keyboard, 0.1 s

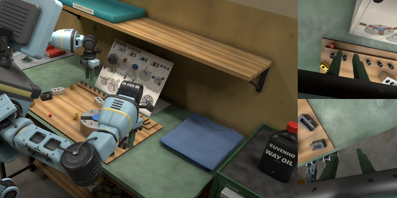R -3 733 939, 0 100 0, 64 0 -77, 45. L -242 819 1585, 1 100 0, 77 0 -64, 26. Base. Camera 893, 6 50 86, 99 -11 0

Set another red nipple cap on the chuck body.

L> a8 w9
